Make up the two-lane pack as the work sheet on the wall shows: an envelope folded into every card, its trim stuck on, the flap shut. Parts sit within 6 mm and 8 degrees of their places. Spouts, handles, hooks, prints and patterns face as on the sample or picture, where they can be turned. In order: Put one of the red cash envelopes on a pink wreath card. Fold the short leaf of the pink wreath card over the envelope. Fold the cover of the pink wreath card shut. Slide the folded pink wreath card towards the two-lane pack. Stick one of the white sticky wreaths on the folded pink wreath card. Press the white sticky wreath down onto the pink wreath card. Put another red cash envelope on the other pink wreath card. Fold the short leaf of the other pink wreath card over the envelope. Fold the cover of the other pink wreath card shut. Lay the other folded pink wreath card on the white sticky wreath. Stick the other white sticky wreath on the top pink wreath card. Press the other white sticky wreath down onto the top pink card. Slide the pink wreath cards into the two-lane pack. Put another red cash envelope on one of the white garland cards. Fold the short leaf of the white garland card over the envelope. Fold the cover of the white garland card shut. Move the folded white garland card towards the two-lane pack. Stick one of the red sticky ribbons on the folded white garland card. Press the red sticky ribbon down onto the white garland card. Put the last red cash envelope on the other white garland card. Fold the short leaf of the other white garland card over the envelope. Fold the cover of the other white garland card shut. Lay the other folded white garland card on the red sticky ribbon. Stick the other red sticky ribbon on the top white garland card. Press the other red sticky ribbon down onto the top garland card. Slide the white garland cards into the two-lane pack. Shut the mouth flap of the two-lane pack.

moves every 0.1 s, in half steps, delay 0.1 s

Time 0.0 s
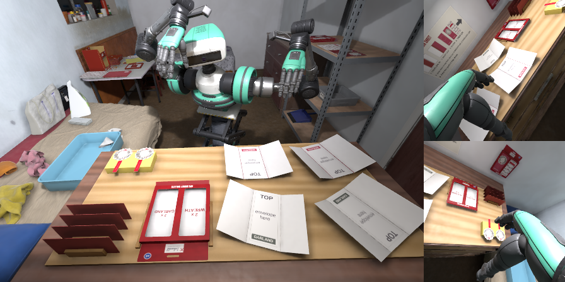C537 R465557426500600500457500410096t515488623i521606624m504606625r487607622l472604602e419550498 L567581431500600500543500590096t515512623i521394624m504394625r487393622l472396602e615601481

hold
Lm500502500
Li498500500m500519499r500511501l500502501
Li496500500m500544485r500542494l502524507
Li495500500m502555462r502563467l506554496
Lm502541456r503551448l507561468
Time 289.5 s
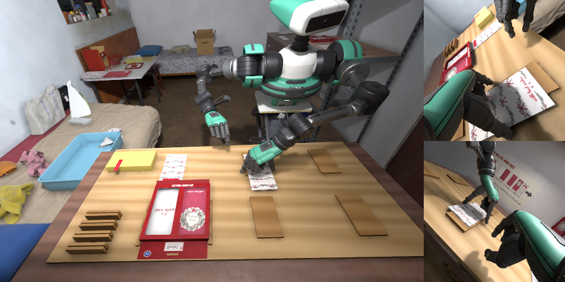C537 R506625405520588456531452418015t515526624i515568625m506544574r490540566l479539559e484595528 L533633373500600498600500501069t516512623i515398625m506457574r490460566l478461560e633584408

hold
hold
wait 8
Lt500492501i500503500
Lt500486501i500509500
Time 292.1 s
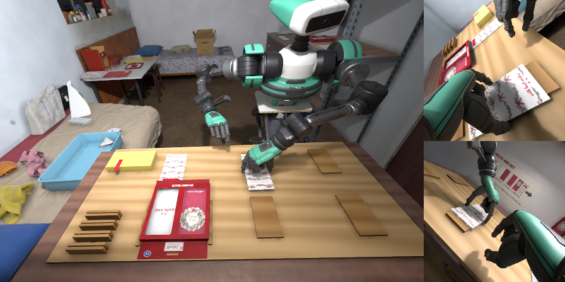C537 R506625405520588456531452418015t515526624i515568625m506544574r490540566l479539559e485595528 L533633373501600497600499501056t515500624i515404625m506456567r490459560l478460554e632584408

L499492504
L499492508
L500494512
L502496514
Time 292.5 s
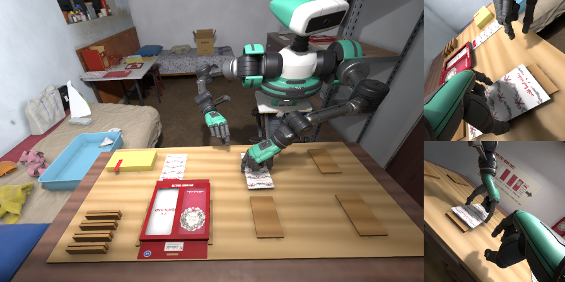C537 R506625405520588456531452418015t515526624i515568625m506544574r490540566l479539559e485595528 L533632374501600497600499501056t515500624i515404625m506456567r490459560l478460554e633582408

L503498516
L501496518
L500498514
L500498510
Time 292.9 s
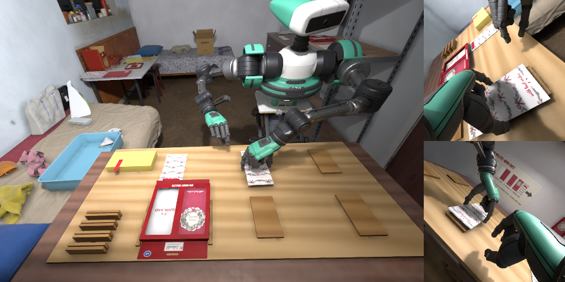C537 R506625405520588456531452418015t515526624i515568625m506544574r490540566l479539559e485595528 L533632377501600497600499501056t515500624i515404625m506456567r490459560l478460554e635582408

hold
hold
hold
R497490494509502503500
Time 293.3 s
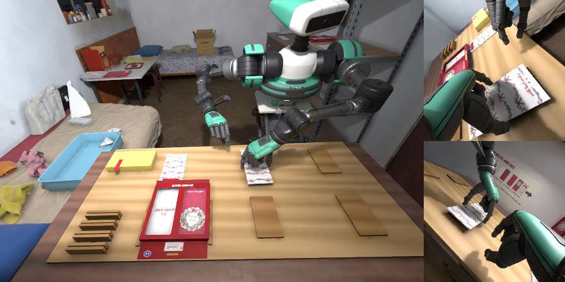C537 R506625405520588456531452418015t515526624i515568625m506544574r490540566l479539559e485595528 L533632378502600497600499501056t515500624i515404625m506456567r490459560l478460554e635582407

R492480485518504509500
R483464470533506517500
R475456457546508521500e423442397
R465456445557512525500e421442359
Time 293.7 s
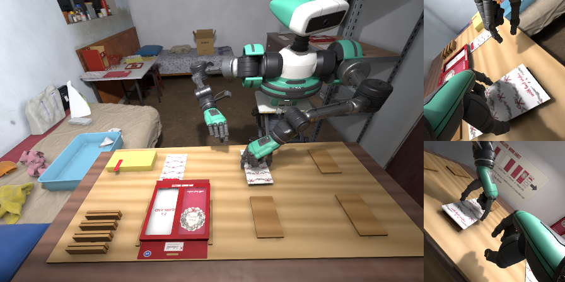C537 R502620401510596475532473409015t515526624i515568625m506544574r490540566l479539559e474586516 L533632378502600497600499501056t515500624i515404625m506456567r490459560l478460554e635582408

R457464436561514527500e435442332
R452478427563514526500 L498498502
R447490421565512526500 L497498505
R445500420567512526500 L495494509502502500500
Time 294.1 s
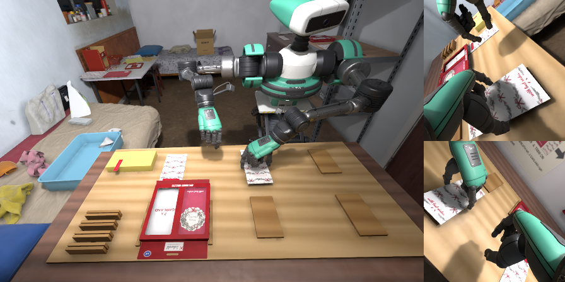C537 R492615388492598517524519405015t515526624i515568625m506544574r490540566l479539559e464574482 L532631378502600498600499501056t515500624i515404625m506456567r490459560l478460554e635582408

R445504420567512524500 L494492513
R450508427564512522500 L491492518502504500500
R453510437562510520500 L489492522
R461512448555508517500 L489492522502502498500
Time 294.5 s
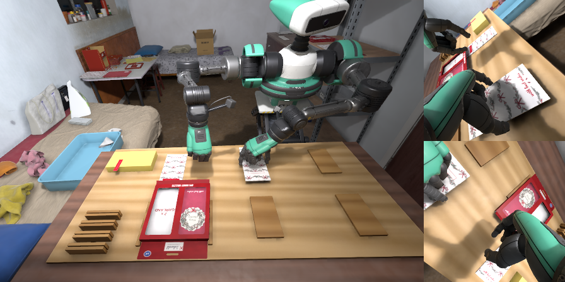C537 R482615375482579559511561421015t515526624i515568625m506544574r490540566l479539559e474567447 L531630381502600499600498499056t515500624i515404625m506456567r490459560l478460554e634581408

R467514459549508514500 L491490518502502498500
R473514468543508513500 L492492515
R478512477534506511500 L494494511502502500500
R485508484523502506500 L495496509
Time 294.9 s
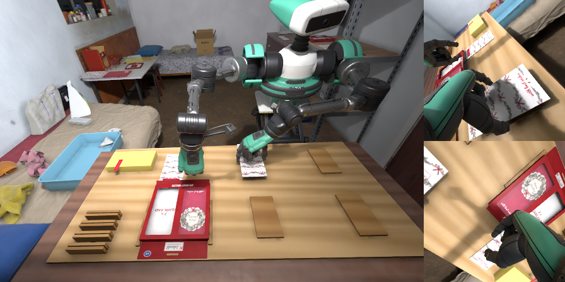C537 R477617368480556581501582443015t515526624i515568625m506544574r490540566l479539559e492568425 L529629385503600500600497498056t515500624i515404625m506456567r490459560l478460554e632580408

R489504494513500504500
L501498504
hold
hold
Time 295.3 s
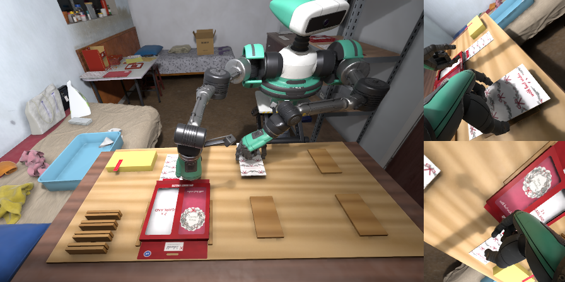C537 R475617368480551584499585448015t515526624i515568625m506544574r490540566l479539559e499569420 L529629385503600500600497498056t515500624i515404625m506456567r490459560l478460554e632580408

hold
B500497500
B500490500
B499480500
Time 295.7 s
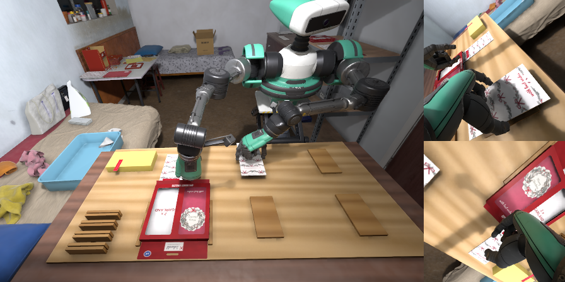C537 R475617368479551584499585448015t515526624i515568625m506544574r490540566l479539559e497569421 L528629385503600500600497498056t515500624i515404625m506456567r490459560l478460554e631580408

L494500501 B498469500
B498460500
B498453500
B498447500
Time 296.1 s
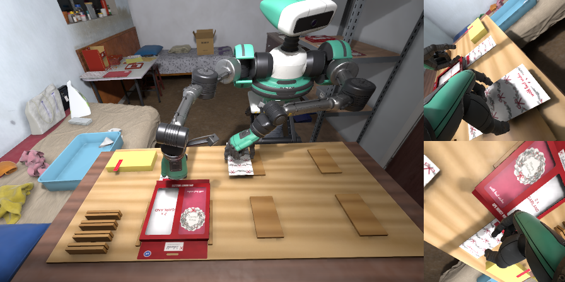C537 R459617369479551584499585448015t515526624i515568625m506544574r490540566l479539559e483569422 L513629386503600500600497498056t515500624i515404625m506456567r490459560l478460554e616580409

B498443500
B498440500
B497439500
B497439500
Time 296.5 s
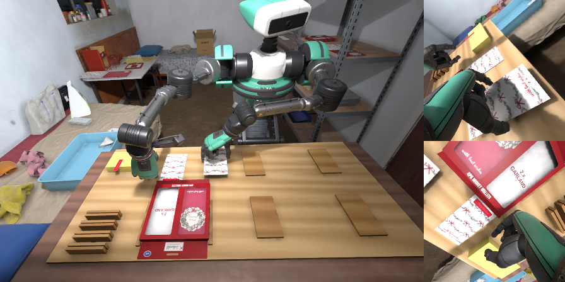C537 R436617371479551584499585448015t515526624i515568625m506544574r490540566l479539559e459569423 L490629388503600500600497498056t515500624i515404625m506456567r490459560l478460554e592580411

B497441500
B498445499
B498451500
B498458500
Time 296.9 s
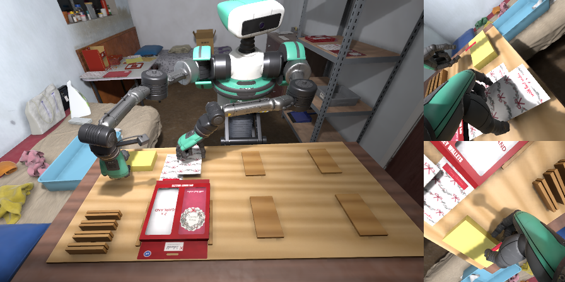C537 R413617372480551584499585448015t515526624i515568625m506544574r490540566l479539559e437569425 L467629390503600500600497498056t515500624i515404625m506456567r490459560l478460554e570580412

B498466500
B499475500
B500485500
hold
